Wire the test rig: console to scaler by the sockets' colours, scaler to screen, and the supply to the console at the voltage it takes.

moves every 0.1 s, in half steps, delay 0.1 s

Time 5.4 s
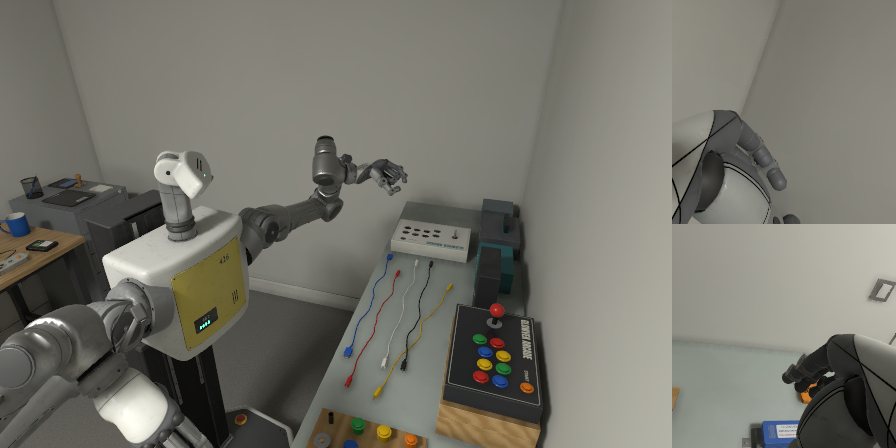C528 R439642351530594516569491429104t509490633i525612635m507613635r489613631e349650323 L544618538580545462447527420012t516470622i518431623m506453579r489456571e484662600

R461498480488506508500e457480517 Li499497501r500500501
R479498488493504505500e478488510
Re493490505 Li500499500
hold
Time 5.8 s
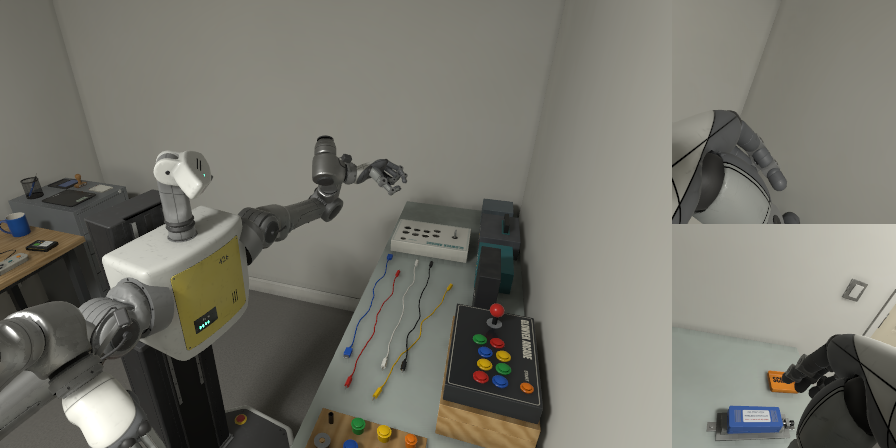C528 R430642346525597507566488426104t509490633i525612635m507613635r489613631e340647327 L544618538580545462447527420011t516469622i518430624m507453580r489456571e484662600

hold
hold
hold
R496498501 L496498501
R494498502 L494498502
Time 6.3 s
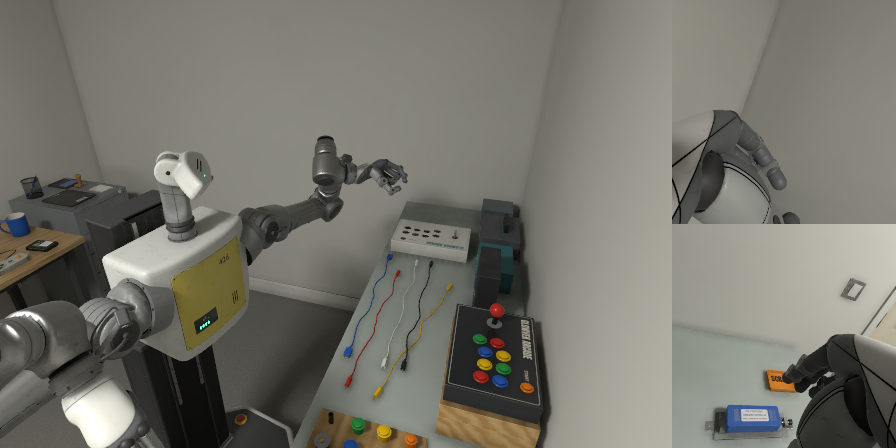C528 R430642346524597507566488426104t509490633i525612635m507613635r489613631e339646327 L544618538580545462447527420012t516469622i518429624m507453580r489456571e485662600

hold
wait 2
L498498501
L499500498
L501504491498502501500
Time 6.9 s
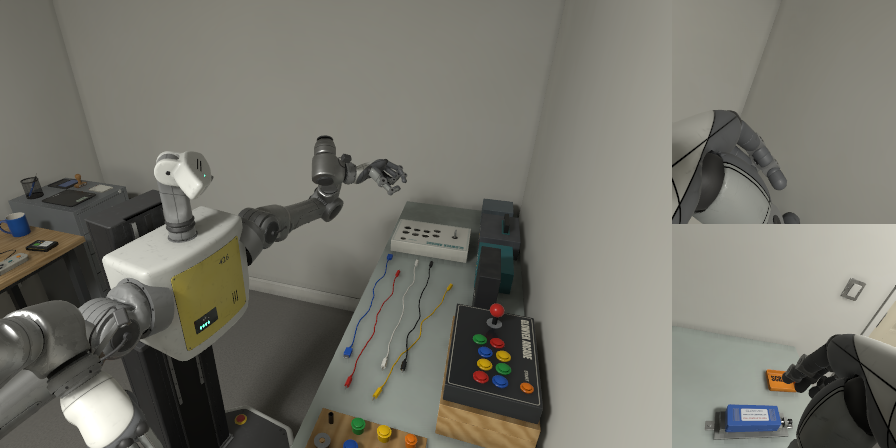C528 R430642346524597507566488426104t509490633i525612635m507613635r489613631e339647327 L543618538580545462447527420012t516469622i518429624m507453580r489456571e485662600

L505508483495506504500
L510514475494508506500e517504488
L512518468492508507500e524508483
L513522459491510510500e526504482
